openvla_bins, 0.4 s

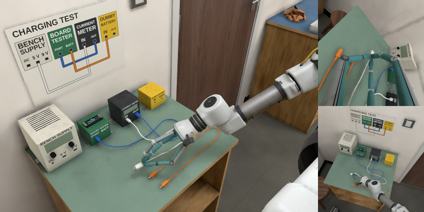R -44 187 913, -78 61 14, -55 -78 29, 2, tips 0 -8 199, 6 3 199, -7 4 199. Camera 1593, -1 -77 -64

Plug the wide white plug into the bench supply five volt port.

87 135 126 135 166 164 0 128 128 128 129 129 128 128 128 128
